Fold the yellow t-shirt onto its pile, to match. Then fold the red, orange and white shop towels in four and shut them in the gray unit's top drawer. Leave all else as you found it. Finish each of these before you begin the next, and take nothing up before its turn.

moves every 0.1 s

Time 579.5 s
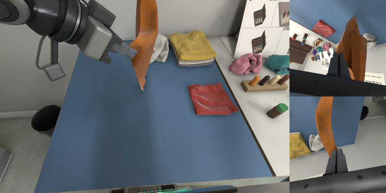C555 R500522350470591529406478474002e579495305 L495549318557572539442502582002e395529285 E495555

R505510503497502499500 L506490484492491511500
R505510503497502499500 L506491484493491511500
R504510503497502499500 L506493486494489509500
R503509502497502499500 L508494488494488506500
R503508502497502499500 L509495489493487504500
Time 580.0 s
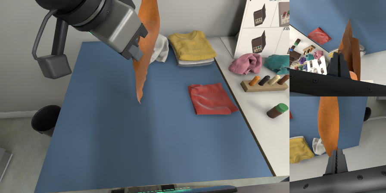C555 R502527351473593525405478479002e579498306 L498544310536585538428500569002e409516295 E495555

R504508502498502499500 L509496489493487504500
R504508502498501499500 L509496489493487504500
R503508502498501498500 L509495489494487504500
R503508502497502498500 L509495489494487504500
R503508502497502499500 L509496489494487504500
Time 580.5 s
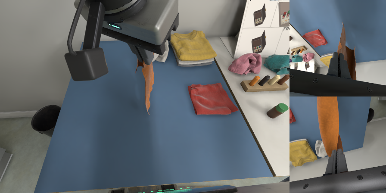C555 R504531352476595522404480482002e578499307 L503542304521592534413501549002e423508300 E495555

R504508502497502499500 L510495489494487504500
R504508502498502499500 L510495489494487504500
R504507502498502499500 L509497491494487501500
R504506502 L508498493495487498500
R504506502499501499500 L507499494496487497500
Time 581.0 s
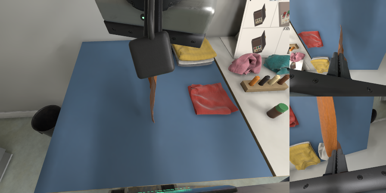C555 R506535353478596518403480486002e578501308 L508540299510596528404502526003e434503301 E495555

R504506502499501498500 L507499494496487497500e509493499
R505506502499502498500 L508499494496488497500
R504506503499502499500 L508498494496488497500
R505506504500502499500 L508498493495487497500
R505505504500502499500 L508499492495488497500
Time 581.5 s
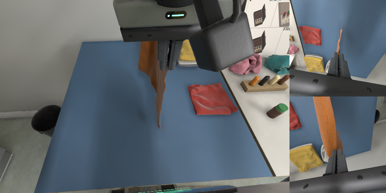C555 R508539353481597515402482489002e579502308 L512539297508597524400508502002e438500301 E495555

R503503503 L505499494497493498500
L502499497
hold
hold
hold
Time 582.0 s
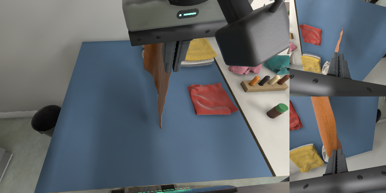C555 R509539354482597515402483490002e579503308 L513539296508597522401510495002e440500301 E495555

hold
hold
hold
hold
hold
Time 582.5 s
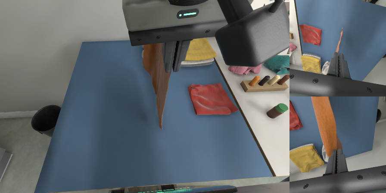C555 R509539354482597515402483490002e579503308 L513539296508597522401510495002e440500301 E495555

hold
hold
hold
hold
hold
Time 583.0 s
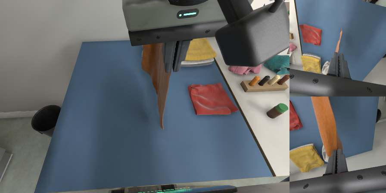C555 R509539354482597515402483490002e579503308 L513539296508597522401510495002e440500301 E495555

hold
hold
hold
hold
hold
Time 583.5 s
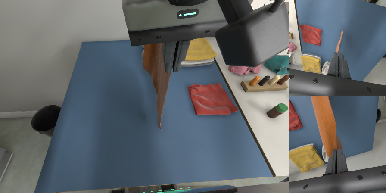C555 R509539354482597515402483490002e579503308 L513539296508597522401510495002e440500301 E495555

hold
hold
hold
hold
hold
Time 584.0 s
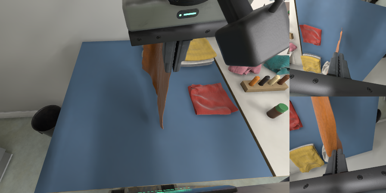C555 R509539354482597515402483490002e579503308 L513539296508597522401510495002e440500301 E495555

hold
hold
hold
hold
R501500502500501500500 L501500499
R503500502500502500500 L502500499
